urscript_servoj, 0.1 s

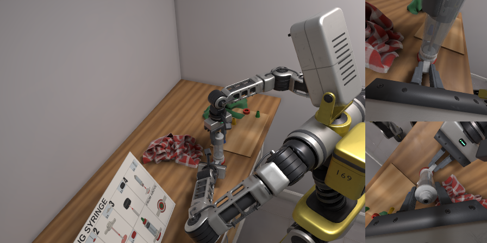R joints 89 -4 -92 70 -90 88 -99, 441 88 134, -1 -1 -100, 12 99 -1, 45. L joints 29 62 -64 113 -102 18 -27, 416 129 25, 45 -72 -53, -85 -53 0, 17. Torso joints 463. Base. Camera -256 816 1036, 62 -48 -62, -66 -75 -8
servoj([1.5562, -0.0678, -1.6026, 1.2290, -1.5691, 1.5439, -1.7283]) # right
rq_move(151) # right
servoj([0.5129, 1.0862, -1.1140, 1.9783, -1.7787, 0.3075, -0.4747]) # left
rq_move(216) # left
set_torso([0.463])
set_base([0.000, 0.000, 0.0000])

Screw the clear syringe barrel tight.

servoj([1.5570, -0.0620, -1.6034, 1.2414, -1.5737, 1.5370, -1.2417]) # right
rq_move(169) # right
servoj([0.5131, 1.0853, -1.1142, 1.9775, -1.7802, 0.3094, -0.4732]) # left
rq_move(255) # left
set_base([0.000, 0.000, 0.0004])
